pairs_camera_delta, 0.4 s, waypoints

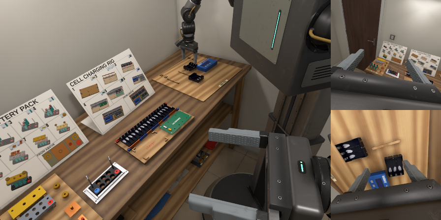R 157 -330 1421, 10 77 63, -69 -40 60, 88. L 61 75 301, -93 -9 36, 34 -58 74, 110. Base. Camera 759, -10 -77 -63

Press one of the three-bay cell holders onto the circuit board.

R: position x=+10 y=-17 z=+39 rotation rx=+0.0 ry=+0.3 rz=+0.3 | L: position x=+0 y=+0 z=+0 | base forward=+0 left=+0 turn_left=+0.0
